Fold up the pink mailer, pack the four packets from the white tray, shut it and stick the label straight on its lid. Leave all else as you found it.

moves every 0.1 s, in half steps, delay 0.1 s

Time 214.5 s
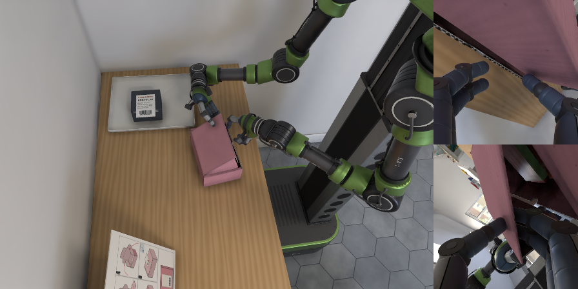C558 R510745425544529415550571550002t500494643i512512645m488512646e577716473 L530755422458584533436446555040t500529646i512472647m488472646e636715346

L501500498
Rt500511495i500499500
Lt500501500
R504500500500498500500
R504504500499492508500 L500502500499500497500
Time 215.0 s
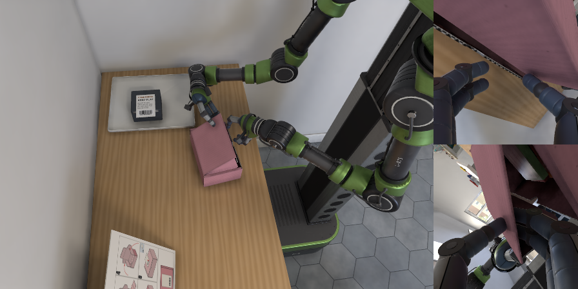C558 R510745425545528415550571550002t500494642i512513645m488513646e576716473 L529755422457584533436446555040t500529645i512472647m488472646e636715346

R506508500499488519500 L500506500500500494500
R510514502501488526500 L500512500
R514518503504492529500 L502516501
R516520504508500531500 L504518501
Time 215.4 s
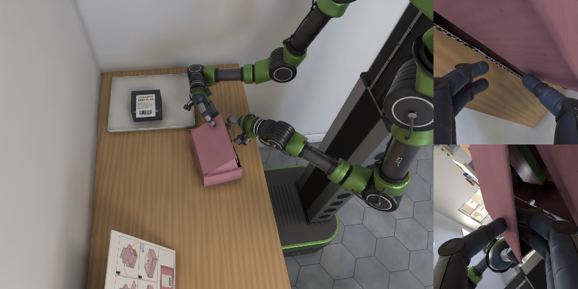C558 R511746425546531417542575551002t500494642i512513645m488512646e574715473 L530756422459585533435448555040t500529645i512472647m488472646e636715347

R516520504510506530500 L507514498503498499500
R512516502509506523500 L512490485510496495500t500502501
L518462470518492492500
L518444458528486489500
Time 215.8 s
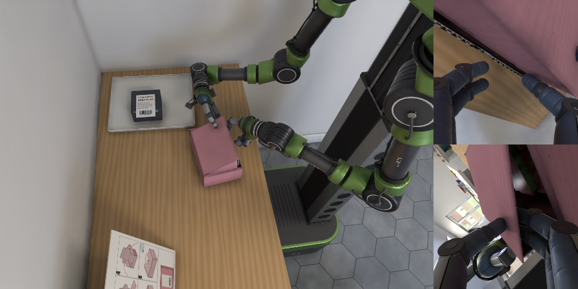C558 R512749426538542418531578554002t500493642i512513645m488512646e579716472 L530758422460585534434448554039t500529645i512472647m488472646e637715347

Rt500510496 L514438452534482485500
L507444449538478480500
L497450447540474475500t500499499
L490466447536474473500
